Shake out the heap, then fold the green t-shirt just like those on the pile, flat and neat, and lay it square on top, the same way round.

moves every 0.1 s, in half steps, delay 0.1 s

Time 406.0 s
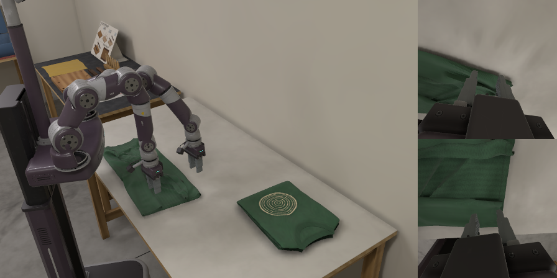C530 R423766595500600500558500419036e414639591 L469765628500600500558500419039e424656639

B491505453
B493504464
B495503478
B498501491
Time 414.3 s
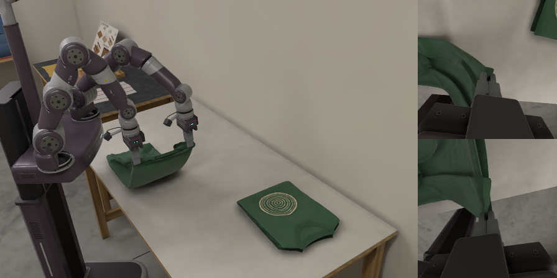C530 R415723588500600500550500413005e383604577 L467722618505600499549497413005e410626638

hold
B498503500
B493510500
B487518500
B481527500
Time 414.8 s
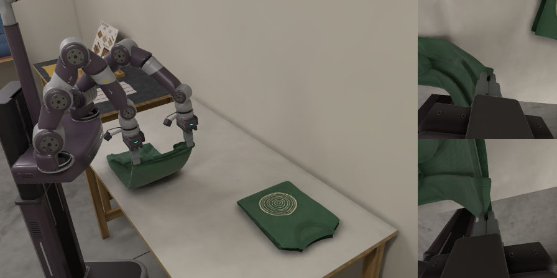C530 R413723591500600500549500413005e380604581 L465722621504600499549497413005e407626642

B476535500
B471542500
B467546500
B464550500
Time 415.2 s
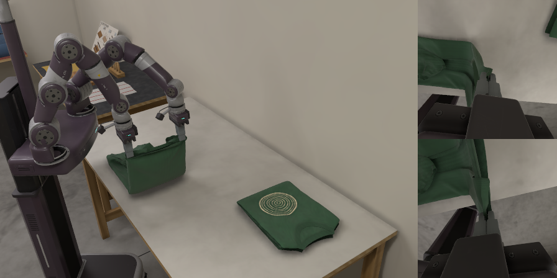C530 R402723608500600500550500413005e368604599 L454722637505600499549497413005e395625660

B463553500
B462555500
B462555500
B463552500
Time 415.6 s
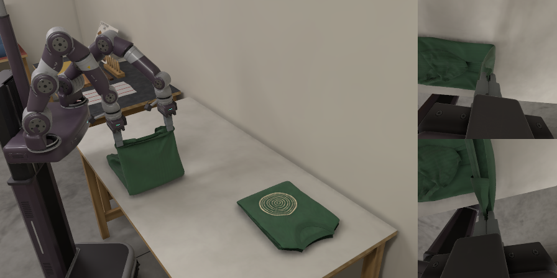C530 R384723635500600500550500413005e352604623 L437722664505600499549497413005e380626684

B466549500
B469544500
B473539500
B477532500
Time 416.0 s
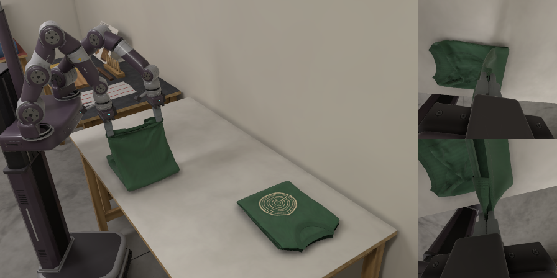C530 R373723653500600499550499413005e340604643 L425722683505600498549496413005e367626704

B483524500
B489515500
hold
hold
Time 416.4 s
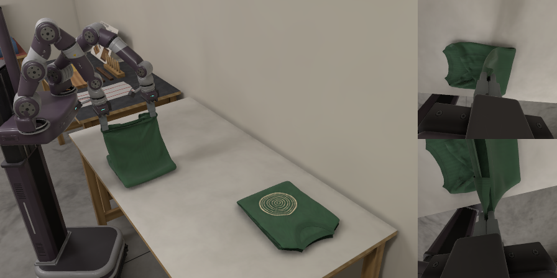C530 R366723663500600499550499413005e334604650 L418722692505600498549496413005e362626711

hold
hold
hold
hold
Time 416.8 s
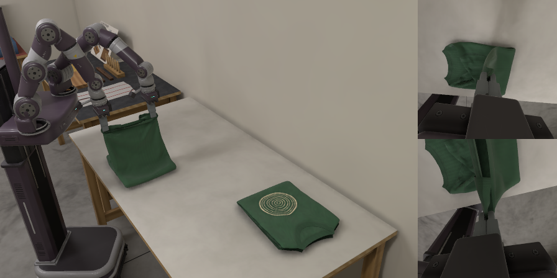C530 R367723661500600500549500413005e335604650 L419722691505600499549497413005e362626711

hold
hold
hold
hold
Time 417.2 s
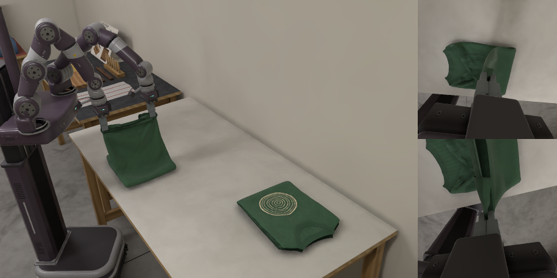C530 R367723662500600500550500413005e335604650 L419722691505600499549497413005e362626711

hold
hold
hold
hold
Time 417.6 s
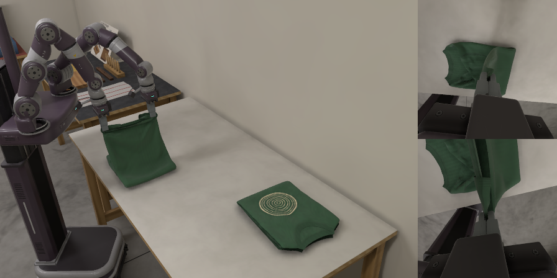C530 R367723662500600500550500413005e334604650 L419722691505600499549497413005e362626711

R489512518 L489512518
R482526534 L481524536501500502500
R479532542 L477530544500498503500
R480532544 L477532544
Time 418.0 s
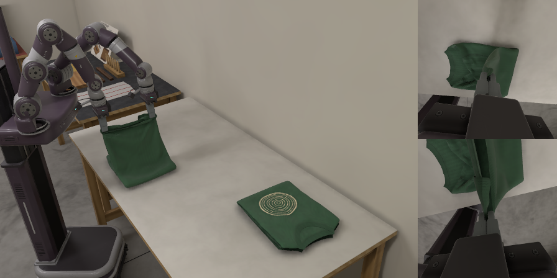C530 R364727666500600499550499413005e337607655 L416726696504600499549497413005e362626714

R479534540502498499500 L480534541501498502500
R482534537 L480534538
R483536536 L479536537501500502500
R481538536 L479538537500500503500
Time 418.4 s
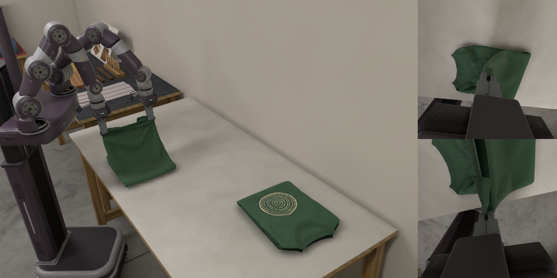C530 R361735675501600499550499414005e341612664 L412734705502600499550498413005e364627717

R482540534501498502500 L481538536500498503500
R482542531 L481540533501498502500
R484542530 L484542530
R485544529 L484542527501500502500
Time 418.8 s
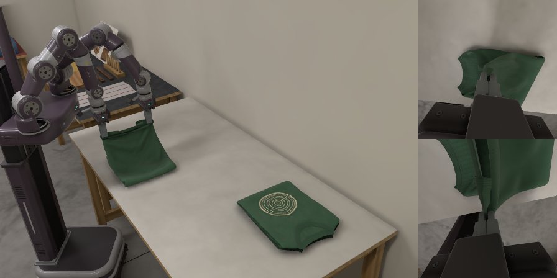C530 R357745683500600499551500414005e344620673 L408744713501600500551499414005e367631721

R484546524502500499500 L483544526
R486546523 L485544526500498500500
R489546523502498499500 L484546524
R487546522 L486546523
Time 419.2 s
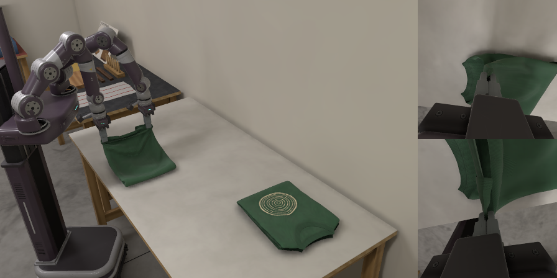C530 R355754688500600500551500414005e347629682 L406753719499600500551500414005e371637724

R486548520 L487548522
R487550519 L489548520
R490550519 L487548519
R492548518 L489548518502498499500
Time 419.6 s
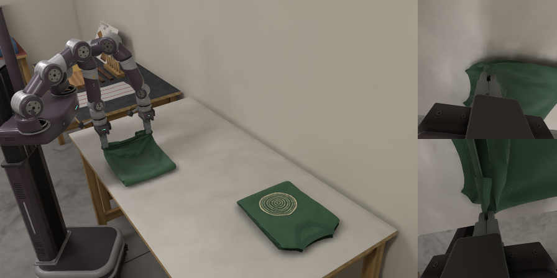C530 R352766693500600500552500414005e348640689 L403764724499600500551500414005e375645726

R492550515500498500500 L490550516
R492552512 L489550515
R491552511 L489550512
R492548509 L492548509
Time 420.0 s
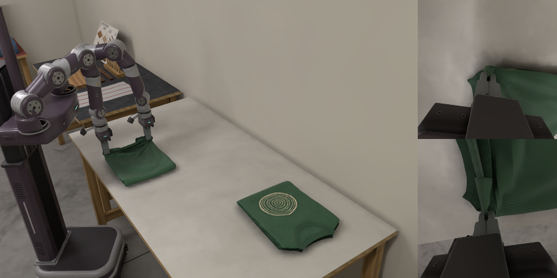C530 R351777696500600499552500415005e349651695 L402776727499600500552501415005e378655729

R495528507 L494528505
hold
R497500497
L499498498
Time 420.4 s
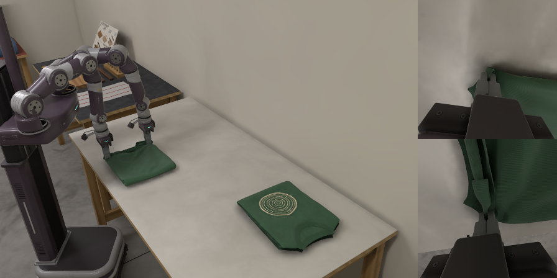C530 R350782698500600500552500415005e349655696 L401781729500600500552500415005e379658729

hold
hold
hold
hold
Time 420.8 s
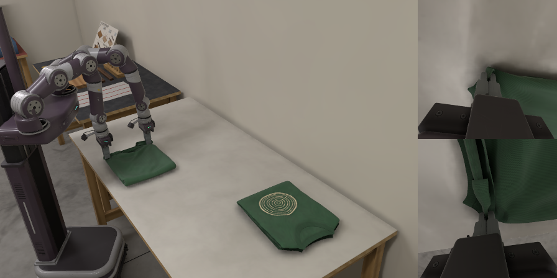C530 R350782697500600500552500415005e349655696 L401781729500600500552500415005e379658729

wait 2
R499498498500500500510 L499498498500498500510
R497498500500500500507 L497498500500498500507
R496498501500500500511 L496496501500500500516
R496496501 L496494501
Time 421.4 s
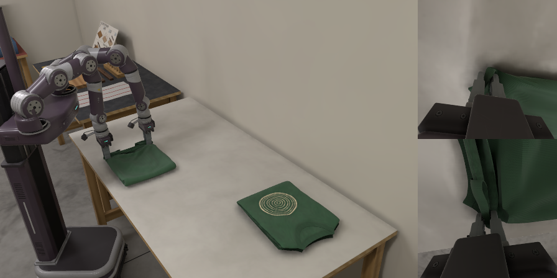C530 R350782697500600500552500415012e348655696 L401781729500600500553500415012e379658729

R497494503 L497494503500500500513
R494492508 L492492507
R489488515 L485488510
R489488518 L481488514
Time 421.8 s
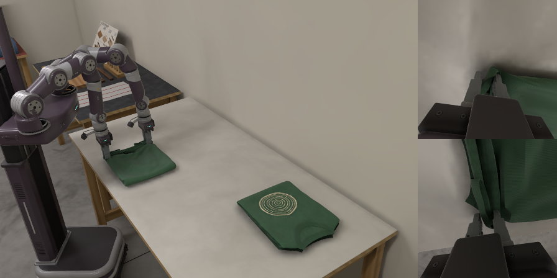C530 R349781699500600500552500415024e346654697 L400780730500600500553500415025e378656731

R492488518502498499508 L482486513500502500507
R496482511 L486482505500504500500
R501476502500496500505 L488478495500508500506
R504474499500494500500 L489474491500510500500
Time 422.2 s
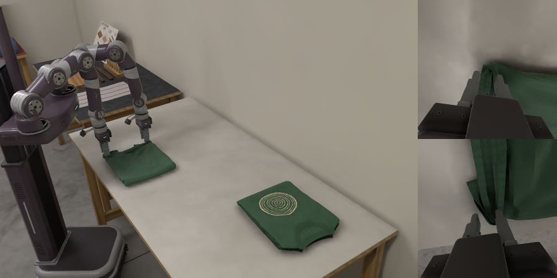C530 R348777702500600500554500416038e344650697 L396776732500600500550500413038e377652732

R504472499500496500506 L491474489500510500506
R503474500500496500500 L489474491500510500500
R503476500500496500500 L491476492500510500500
R502484499 L493486495
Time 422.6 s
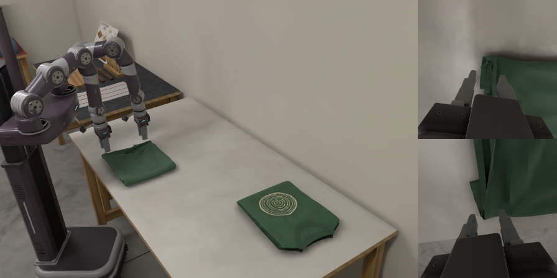C530 R349772703500600500556500417044e344645696 L395772731500600500544500410044e375647731

R500494497500498500500 L497494497
hold
hold
hold
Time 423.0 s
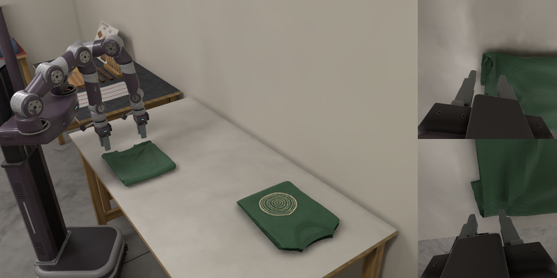C530 R350771702500600500557500418044e344645695 L394770730500600500542500409044e375646731

hold
hold
R497498497 L497498497
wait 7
R497500500500500500505 L497500497499500498506
R497510503497500497500 L496508493495500497500
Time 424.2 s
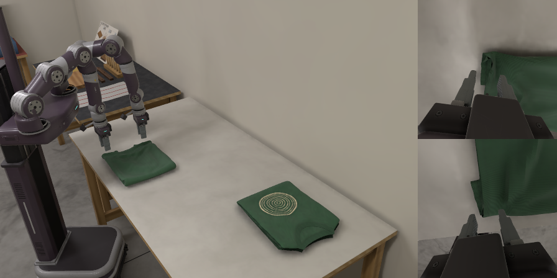C530 R349771702500600500557500418049e344645695 L394771730500600499542499409050e375647731

R498520504492502494505 L495518491492498497506
R500526506488502489500 L495524491490496495500
R500528506485500486500 L494526490489496494500
R501524502487500485500 L492526491492498494500
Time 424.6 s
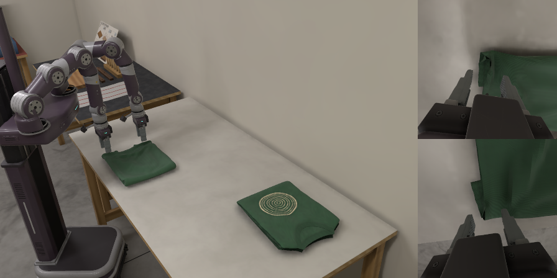C530 R349777704501600495557496418054e340651696 L394776728503600493544493411056e372652732

R500522500 L495522494e500526503
R499528498 L497526497
R502528499 L502526499
R499518498 L500518497
